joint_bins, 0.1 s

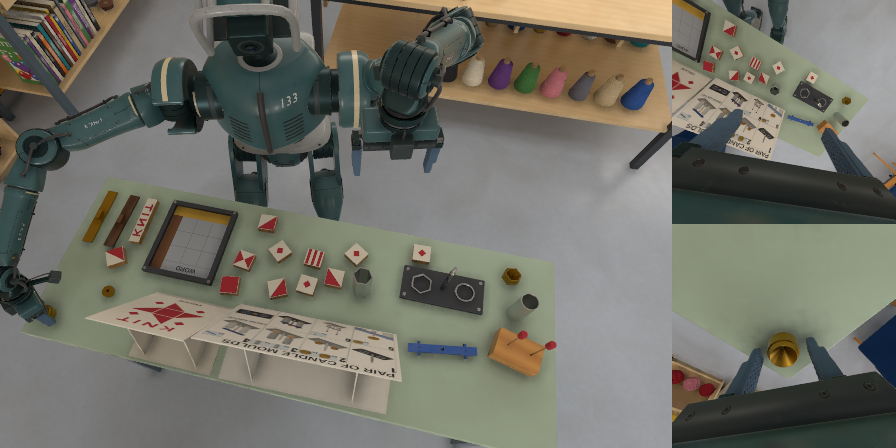R joints 93 65 -123 54 -74 60 -144, 475 -622 802, 9 -10 -99, 77 64 1, 60. L joints -24 147 57 72 137 -115 33, 402 254 1294, 0 0 -100, 0 100 0, 110. Torso joints 347. Base. Camera 824 146 1890, -47 1 -88, 4 100 -1

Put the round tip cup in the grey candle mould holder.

128 128 128 128 128 128 128 47 128 128 128 128 128 128 128 255 128 128 128 128
